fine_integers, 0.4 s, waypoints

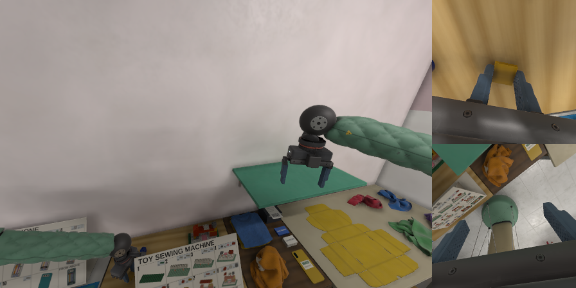R 610 -197 581, 0 0 -100, 0 -100 0, 110. L 503 503 36, 0 0 -100, -100 3 0, 31. Base. Camera 153 19 873, 92 16 -35, 17 -99 0
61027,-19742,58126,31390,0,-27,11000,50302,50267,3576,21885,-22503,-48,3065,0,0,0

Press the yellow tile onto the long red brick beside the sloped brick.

61045,-19759,58109,31392,1,-23,11000,61001,38395,8791,23699,-20623,-45,1770,-6,-1,6
